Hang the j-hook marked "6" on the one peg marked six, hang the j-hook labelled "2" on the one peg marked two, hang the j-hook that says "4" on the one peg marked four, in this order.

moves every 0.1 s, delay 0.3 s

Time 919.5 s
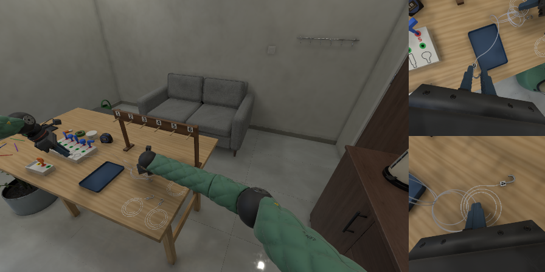C533 R423680436476581553591500542000e540619332 L334638422533592522557499418018e313546288

L477489494500498501500
L483491495500498500500
L488493496500498500500
L493495497
L497496498
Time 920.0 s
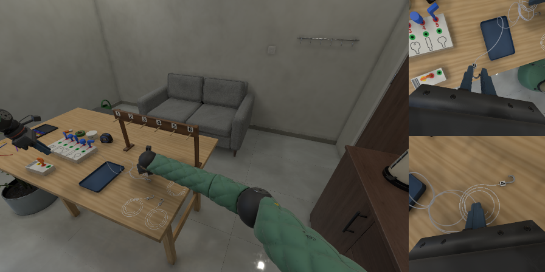C533 R424680436476581553591500542000e540619332 L317633419531592524562500422018e313539285

hold
hold
L501498499
hold
hold
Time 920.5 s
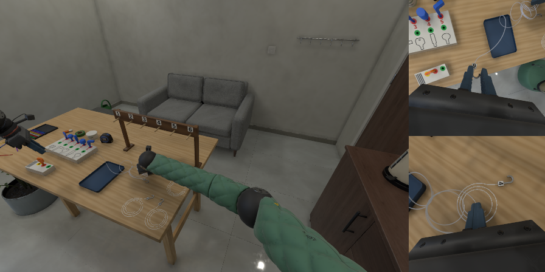C533 R424680436476581553591500542000e540619332 L314631418530592525564500423018e313538284

hold
hold
hold
hold
hold
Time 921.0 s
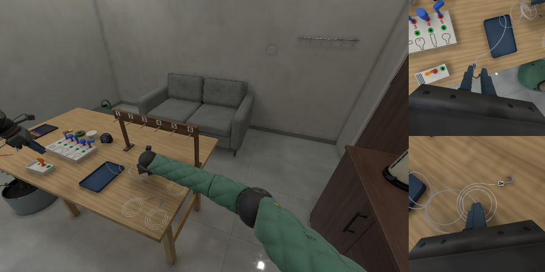C533 R424680436476581553591500542000e540619332 L314631418530592525564500423018e313538284

hold
hold
hold
hold
hold
